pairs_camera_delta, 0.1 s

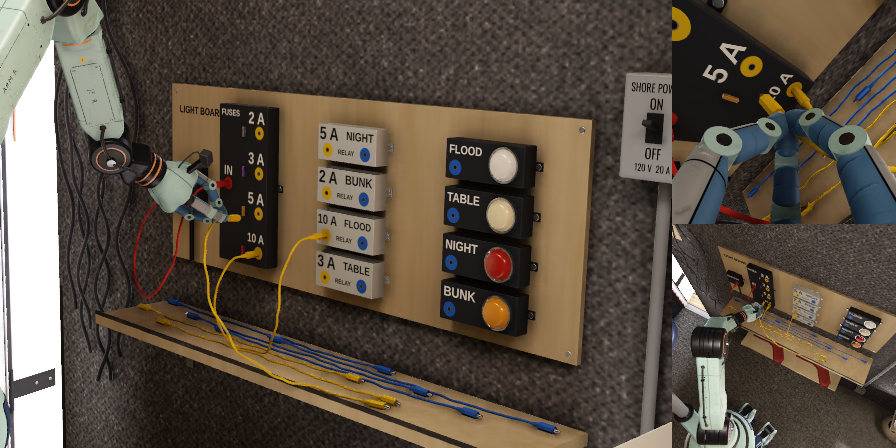R -211 -19 2002, 66 44 60, -30 89 -33, 0, tips 0 -3 147, 6 4 148, -4 5 148. Base. Camera 583, 2 -98 -18

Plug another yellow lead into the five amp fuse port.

position x=+2 y=+0 z=+1 rotation rx=+0.6 ry=+0.9 rz=-0.3 grip=+72 thumb thumb_x=+0 thumb_y=+41 thumb_z=-39 index index_x=-46 index_y=-27 index_z=-62 middle middle_x=+46 middle_y=-29 middle_z=-64 | base forward=+0 left=+0 turn_left=+0.0
